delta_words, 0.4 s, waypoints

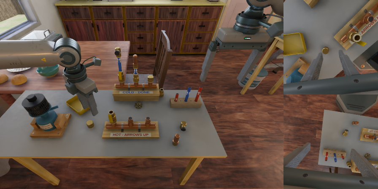R 292 302 411, 0 100 0, -100 0 0, 128. L -221 454 392, 0 100 0, 80 0 -60, 51. Base. Head 0 43. Camera 588, 0 69 73, 100 0 0

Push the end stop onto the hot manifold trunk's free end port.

R right 0 tipaway 0 L left 25 down 51 away 4 cw 38 B500500500
